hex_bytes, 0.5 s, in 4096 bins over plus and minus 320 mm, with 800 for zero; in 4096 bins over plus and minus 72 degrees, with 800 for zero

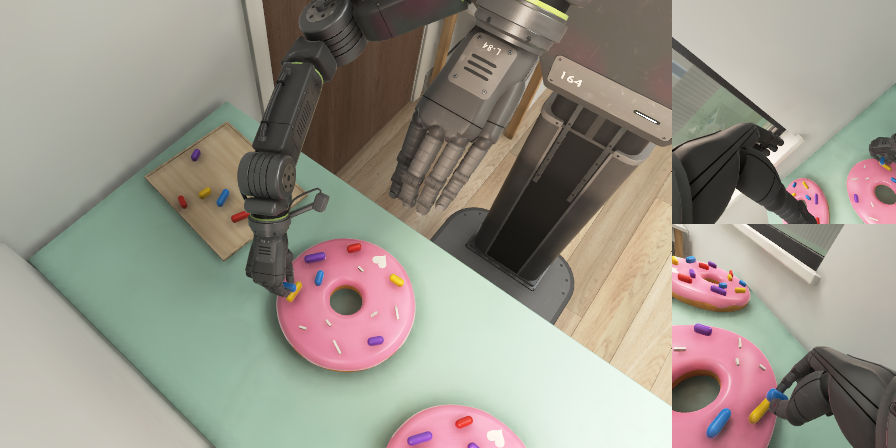R -76 786 325, 19 98 -4, -24 0 -97, 3, tips 13 28 104, 13 49 105, 6 38 52, -8 35 47, -18 35 43. L 90 359 272, 0 100 0, 63 0 77, 81, tips 13 10 103, 18 -89 104, 3 -90 105, -11 -90 102, -24 -88 86. Base. Camera 1683, 1 87 49, 100 -1 0

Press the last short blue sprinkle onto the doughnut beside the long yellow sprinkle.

8508AF84C7EE80A838FFF8008008008008008008008008008008008008008008007FF8027FF800800800000800800800800800800800800800800800800800800800800800800
